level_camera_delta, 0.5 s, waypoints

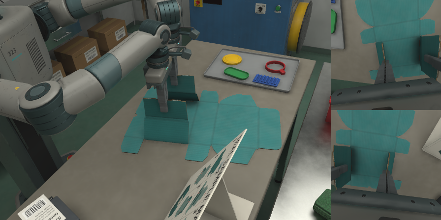R -65 609 752, 0 100 -1, -24 -1 -97, 2. L -28 609 898, 0 100 1, -24 1 -97, 2. Base. Camera 1580, -6 64 77, 99 10 0

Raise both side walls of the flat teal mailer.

R489490456501500500498 L510491545499500500499 B500500500
